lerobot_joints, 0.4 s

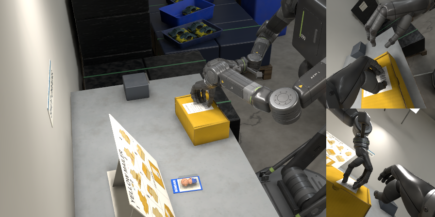R joints 4 45 -50 125 -67 -47 95, 423 -133 153, 83 17 -53, 52 11 85, 34, tips 15 23 124, 21 71 125, 4 71 125, -12 72 122, -27 74 109. L joints 65 20 -78 87 71 -56 -10, 464 -45 101, 0 3 -100, -31 95 3, 26, tips 15 -27 124, 21 -68 125, 4 -67 126, -12 -67 122, -28 -69 109. Torso joints 350. Base. Camera 842 1338 1085, -11 -81 -58, -98 17 -5
{"right_j1.pos": 4.3, "right_j2.pos": 44.6, "right_j3.pos": -50.1, "right_j4.pos": 124.6, "right_j5.pos": -67.0, "right_j6.pos": -46.6, "right_j7.pos": 94.6, "right_grip.pos": 35, "right_thumb_x.pos": 14.9, "right_thumb_y.pos": 22.7, "right_thumb_z.pos": 124.2, "right_index_x.pos": 21.1, "right_index_y.pos": 71.2, "right_index_z.pos": 125.2, "right_middle_x.pos": 4.3, "right_middle_y.pos": 71.4, "right_middle_z.pos": 124.8, "right_ring_x.pos": -12.2, "right_ring_y.pos": 71.7, "right_ring_z.pos": 122.0, "right_little_x.pos": -27.4, "right_little_y.pos": 73.7, "right_little_z.pos": 108.9, "left_j1.pos": 64.9, "left_j2.pos": 20.4, "left_j3.pos": -77.8, "left_j4.pos": 87.5, "left_j5.pos": 71.1, "left_j6.pos": -56.3, "left_j7.pos": -9.6, "left_grip.pos": 27, "left_thumb_x.pos": 14.9, "left_thumb_y.pos": -26.7, "left_thumb_z.pos": 124.3, "left_index_x.pos": 20.9, "left_index_y.pos": -67.7, "left_index_z.pos": 125.5, "left_middle_x.pos": 3.6, "left_middle_y.pos": -67.3, "left_middle_z.pos": 125.5, "left_ring_x.pos": -12.4, "left_ring_y.pos": -67.3, "left_ring_z.pos": 121.8, "left_little_x.pos": -27.8, "left_little_y.pos": -69.3, "left_little_z.pos": 109.1, "t1.pos": 349.8, "forward.pos": 0.0, "left.pos": 0.0, "turn_left.pos": 0.0}

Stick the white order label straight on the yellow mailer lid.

{"right_j1.pos": 5.1, "right_j2.pos": 58.1, "right_j3.pos": -43.7, "right_j4.pos": 125.4, "right_j5.pos": -63.6, "right_j6.pos": -41.0, "right_j7.pos": 106.3, "right_grip.pos": 50, "right_thumb_x.pos": 14.8, "right_thumb_y.pos": 13.8, "right_thumb_z.pos": 124.2, "right_index_x.pos": 21.2, "right_index_y.pos": 79.5, "right_index_z.pos": 125.2, "right_middle_x.pos": 4.3, "right_middle_y.pos": 80.0, "right_middle_z.pos": 124.8, "right_ring_x.pos": -12.2, "right_ring_y.pos": 80.3, "right_ring_z.pos": 122.0, "right_little_x.pos": -27.4, "right_little_y.pos": 82.2, "right_little_z.pos": 109.0, "left_j1.pos": 65.0, "left_j2.pos": 19.4, "left_j3.pos": -77.3, "left_j4.pos": 83.8, "left_j5.pos": 71.8, "left_j6.pos": -55.8, "left_j7.pos": -11.1, "left_grip.pos": 37, "left_thumb_x.pos": 14.8, "left_thumb_y.pos": -21.4, "left_thumb_z.pos": 124.3, "left_index_x.pos": 21.0, "left_index_y.pos": -73.0, "left_index_z.pos": 125.1, "left_middle_x.pos": 4.2, "left_middle_y.pos": -73.0, "left_middle_z.pos": 124.8, "left_ring_x.pos": -12.4, "left_ring_y.pos": -72.2, "left_ring_z.pos": 121.8, "left_little_x.pos": -27.7, "left_little_y.pos": -74.2, "left_little_z.pos": 109.1, "t1.pos": 350.3, "forward.pos": 0.1, "left.pos": 0.0, "turn_left.pos": 0.0}
